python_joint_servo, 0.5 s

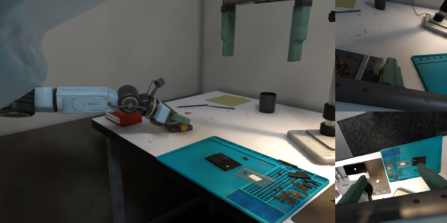R joints 117 16 -100 69 -65 98 -127, 503 -81 1060, 0 0 -100, 0 100 0, 110. L joints 51 44 -57 75 -128 23 12, 681 288 805, 85 -29 -45, -33 -94 -1, 0. Torso joints 177. Camera 118 -335 1095, 59 75 -29, 78 -62 -2
right.servo_j([2.047, 0.276, -1.740, 1.209, -1.132, 1.702, -2.217])
right.gripper.move(0.110)
left.servo_j([0.890, 0.767, -1.000, 1.310, -2.240, 0.405, 0.213])
left.gripper.move(0.000)
torso.move(0.177)

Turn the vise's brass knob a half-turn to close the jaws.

right.servo_j([2.046, 0.274, -1.740, 1.207, -1.132, 1.703, -2.219])
left.servo_j([0.883, 0.769, -1.004, 1.305, -2.230, 0.400, 0.207])
